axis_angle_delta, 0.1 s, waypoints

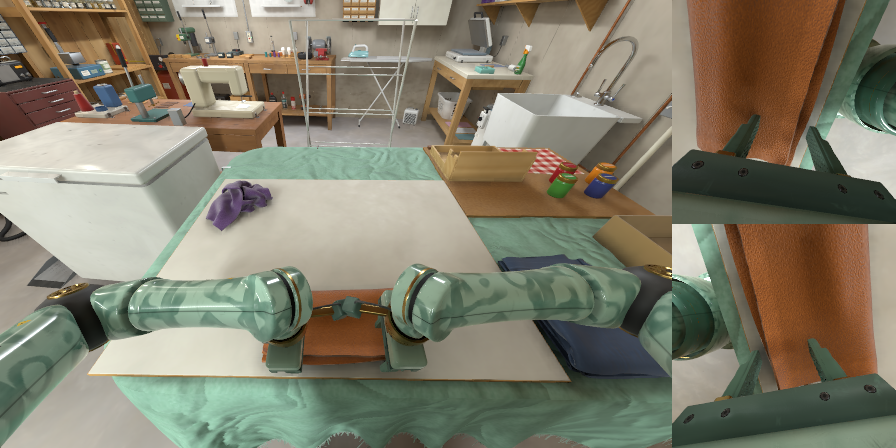R 357 -92 833, 12 11 -99, 99 1 12, 65. L 356 75 832, 11 1 -99, -99 0 -11, 65. Base. Head 0 42. Camera 183 0 1300, 74 0 -67, 0 -100 0

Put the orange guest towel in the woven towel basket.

right position: -0.1 0.0 -0.9; rotation: 0.39 -0.92 -0.04 0.1
left position: 0.0 0.0 -0.9; rotation: -0.99 -0.12 -0.01 1.4
base: 0.0 -0.1 0.0
head: -0.3 0.0
